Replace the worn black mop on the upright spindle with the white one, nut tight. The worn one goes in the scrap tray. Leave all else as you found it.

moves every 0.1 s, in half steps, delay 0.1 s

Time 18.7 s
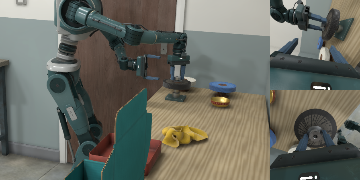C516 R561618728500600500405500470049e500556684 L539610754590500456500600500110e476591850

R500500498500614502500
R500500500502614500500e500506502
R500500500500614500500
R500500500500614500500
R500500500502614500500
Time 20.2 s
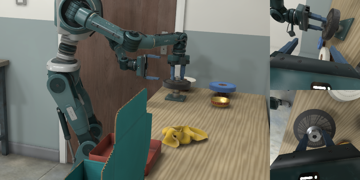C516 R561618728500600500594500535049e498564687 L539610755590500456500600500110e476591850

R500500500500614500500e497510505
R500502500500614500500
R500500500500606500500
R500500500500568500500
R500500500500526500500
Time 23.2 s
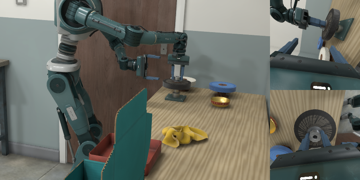C516 R561617728499600500401499514037e500557685 L539610754590500456500600500110e476591850

R503498503500390498500
R503498503500388498500
R501498504500388498500
R501498504500388500500
R501498504500390500500
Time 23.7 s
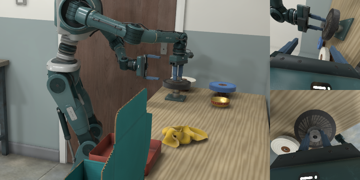C516 R561617728500600500443500418037e501555684 L539610754590500456500600500110e476591850

R500498502500388500500e504488499
R500498502500388500500
R500498502500396500500
R500498502500434500500
R500498502500474500500
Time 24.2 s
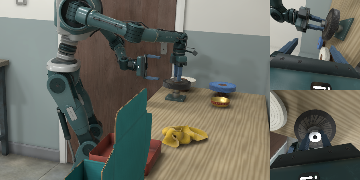C516 R561617728500600500534500406037e501553684 L539610754590500456500600500110e476591850

hold
hold
R500498500500546500512
R500498500500592500500
R500500500500612500500e498504500
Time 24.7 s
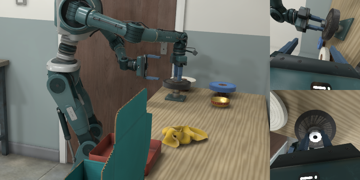C516 R561617728500600500518500402045e501553684 L539610755590500456500600500110e476591850

R500502498500614500500
R500502498500614500500
R498502498500614500500e498504498
R500500500500614500500
R500500500500614500500
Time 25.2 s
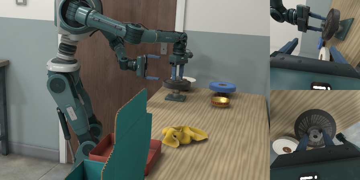C516 R561617728500600500425500434049e501555684 L539610754590500456500600500110e476591850

R500500500500614500500
R500500500500612500500
R500500500502614500500e500504500
R500502500502614500500
R500500500500614500500
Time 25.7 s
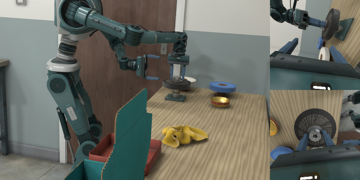C516 R561617728500600500405500531049e500557685 L539610754590500456500600500110e476591850

R500500500500612500500
R500500500500614500500
R500500500502614500500
R500500500502614500500e498506500
R500500498500614500500
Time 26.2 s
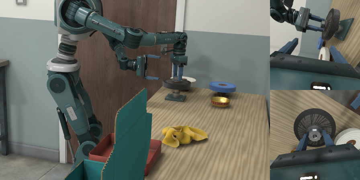C516 R561617728500600500477500597049e499560685 L539610754590500456500600500110e476591850

R500500500500614500500
R498502500502614500500
R500500500502612500500
R500500500500614500500e499508504
R500500502500614500500
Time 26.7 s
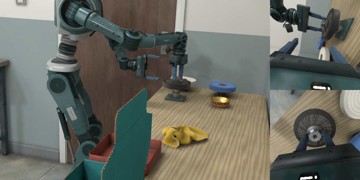C516 R561617728500600500572500570049e498563686 L539610754590500456500600500110e476591850

R500500500500614500500
R500500500502614500500
R500500500502612500500e497510505
R500500500500612500500
R500500500500606500500
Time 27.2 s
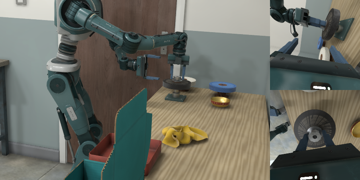C516 R561617728500600500597500475049e498566688 L539610755590500456500600500110e476591850

R498502500500568500500
R500500500500526500500
hold
hold
R500500500500484500460
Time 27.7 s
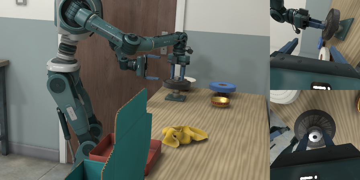C516 R561617728500600500579500438049e497567689 L539610754590500456500600500110e476591850

R500500500500464500460
R500500500500432500460
R500500500500406500462e504484489
R500500500500392500500
R502500498500390500500
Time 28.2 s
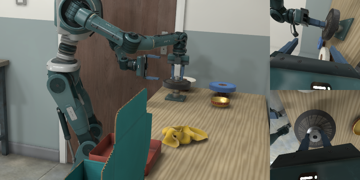C516 R561617728500600500599500488037e498566688 L539610754590500456500600500110e476591850

R502500498500390500500
R502500500500390500500
R502500500500388498500e505484493
R504500499500388498500
R504500499500390498500
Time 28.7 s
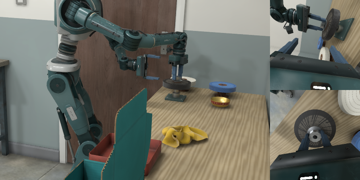C516 R561617728500600500563500578037e499562686 L539609755590500456500600500110e476591850

R504500499500390498500
R504500499500388498500
R504500501500388498500
R504500501500388498500e505484497
R504500501500390498500
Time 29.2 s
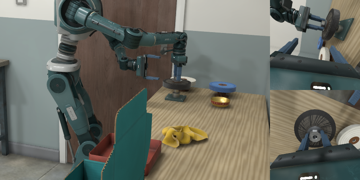C516 R561617728499600500478500598037e499560685 L539610754590500456500600500110e476591850

R504500501500390498500
R504500501500388498500
R505500503500388498500
R503500503500388498500
R503500503500390498500e503486497
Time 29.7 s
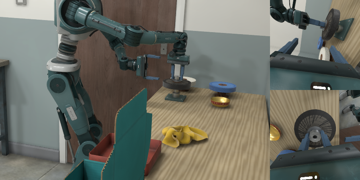C516 R561617728499600500406499533037e500557685 L539610754590500456500600500110e476591850

R503500503500390498500
R503500503500388498500
R503500503500388498500
R501500504500388498500
R500500502500388498500
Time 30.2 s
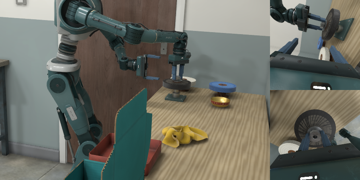C516 R561617728499600500428499431037e501555684 L539610754590500456500600500110e476591850

R500500502500390500500
R500500502500390500500e504488499
R500500502500388500500
R500500502500396500500
R500500500500434500500
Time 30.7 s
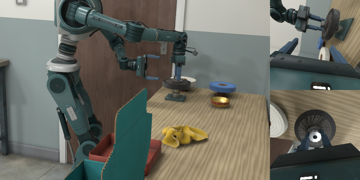C516 R561617728500600500519500402037e501553684 L539610754590500456500600500110e476591850

R500500500500474500500
hold
hold
R500500500500544500512
R500500500500590500500
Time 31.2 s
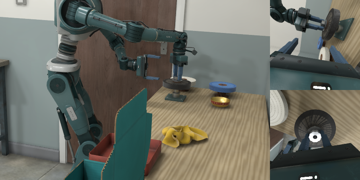C516 R561617728500600500536500407037e501552684 L539610755590500456500600500110e476591850

R500500500500610500500e500502502
R500500500500610500500
R500500500502610500500
R500502500502610500500
R500500500500610500500
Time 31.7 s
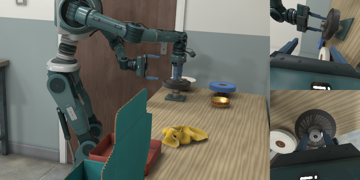C516 R561617728500600500443500418049e501554684 L539610755590500456500600500110e476591850

R500498500500610500500e500502502
R498500500500612500500
R500500500500612500500
R500502500500610502500
R500500500502610500500
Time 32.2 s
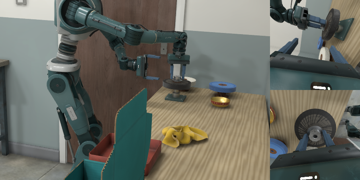C516 R561617728500600500400500505049e500556684 L539610754590500456500600500110e476591850

R500500500502610500500e498506498
R500500498500610500500
R500500500500610500500
R500500502500610500500
R500500500502610500500e500506502
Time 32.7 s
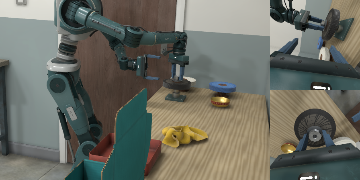C516 R561617728500600500450500586049e500558685 L539610754590500456500600500110e476591850

R500500500502612500500
R500500498500612500500
R500500500500602500500
R500500500500566500500
hold
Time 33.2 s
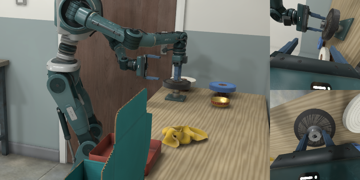C516 R561617728500600500535500594049e499561686 L539610754590500456500600500110e476591850

hold
hold
R500500500500484500460
R500500500500464500460
R500500500500434500460
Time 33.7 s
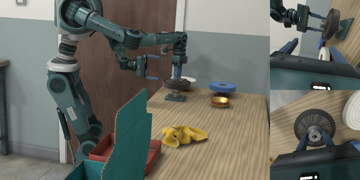C516 R561617728500600500542500591048e499561686 L539610754590500456500600500110e476591850

R500500500500408500461e503486493
R500500502500394500500
R500500500500392500500
R500500500500392500500
R500500500498392500500
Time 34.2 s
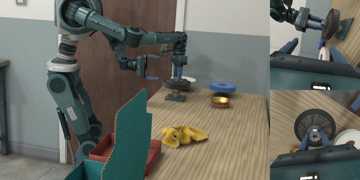C516 R561617728500600500456500590037e500559685 L539610754590500456500600500110e476591850

R500500500498392500500
R500500500498392500500e503486497
R502500500500392500500
R502500500500390500500
R502500500500392498500
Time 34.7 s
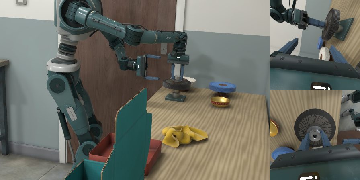C516 R561617728500600500401500513037e500556684 L539610754590500456500600500110e476591850

R502500500500392498500
R502498500500392498500e503486497
R502498500500392498500
R502498500500390498500
R502496500500390500500
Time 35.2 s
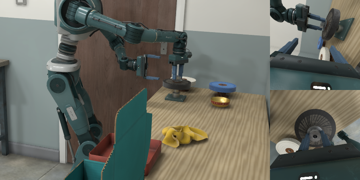C516 R561617728500600500434500425036e501554684 L539610755590500456500600500110e476591850

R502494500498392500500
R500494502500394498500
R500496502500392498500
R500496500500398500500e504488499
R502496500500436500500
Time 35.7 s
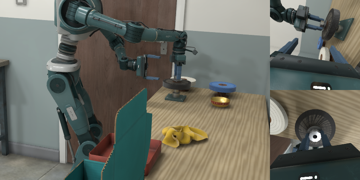C516 R561616728500600500525500403036e501553684 L539610754590500456500600500110e476591850

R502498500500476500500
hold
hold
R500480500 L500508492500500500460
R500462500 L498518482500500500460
